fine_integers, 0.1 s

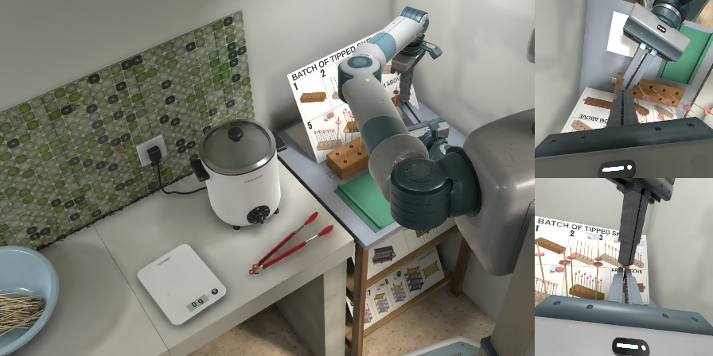R 725 -65 165, 100 2 0, 2 -100 0, 5. L 723 -64 201, 1 1 -100, -61 79 0, 2. Base. Camera -636 684 1518, 66 -15 -74, -30 -95 -8
72494,-6452,16472,-22132,-226,-22096,531,72260,-6414,20145,-10185,29644,57,155,0,0,0

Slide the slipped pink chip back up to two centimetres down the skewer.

72490,-6453,16478,-22156,-231,-22070,765,72236,-6354,20128,-10187,29654,67,1355,-9,-14,-3
